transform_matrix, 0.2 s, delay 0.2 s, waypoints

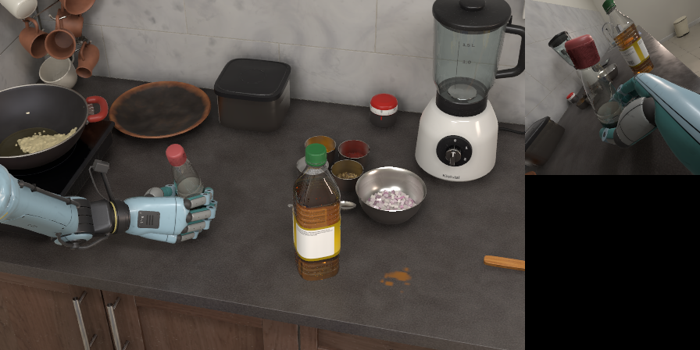R 626 -596 928, 54 -76 -36, -81 -58 0, 43, tips 18 25 148, 25 85 149, 5 87 150, -15 83 144, -33 83 130. Camera -629 -103 2005, 70 -36 -61, -49 -87 -4
matrix: 0.208 -0.814 0.542 0.626 -0.288 -0.580 -0.762 -0.596 0.935 0.002 -0.355 0.928; gripper: 0.043; thumb: 0.018 0.025 0.148; index: 0.025 0.085 0.149; middle: 0.005 0.087 0.150; ring: -0.015 0.083 0.144; little: -0.033 0.083 0.130

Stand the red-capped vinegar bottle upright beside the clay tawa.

matrix: 0.323 -0.782 0.533 0.657 -0.385 -0.623 -0.681 -0.611 0.865 0.015 -0.502 0.934; gripper: 0.029; thumb: 0.019 0.037 0.146; index: 0.025 0.079 0.148; middle: 0.005 0.081 0.148
